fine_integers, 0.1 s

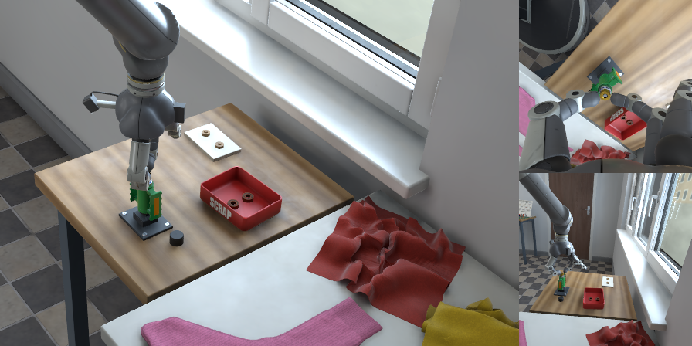R 513 -116 110, 0 0 -100, 95 33 0, 17, tips 0 -21 158, 30 123 159, 0 18 160, -30 123 159. Base. Camera -487 -713 1007, 74 29 -60, 42 -91 8
51283,-11628,10993,18242,25567,-51,1652,0,-2144,15790,3034,12263,15888,0,1837,16045,-3034,12274,15881,0,0,0

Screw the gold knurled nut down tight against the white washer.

51290,-11627,11083,11894,29061,-47,1677,0,-2155,15751,3034,12550,15613,0,1848,16037,-3034,12476,15733,0,0,2
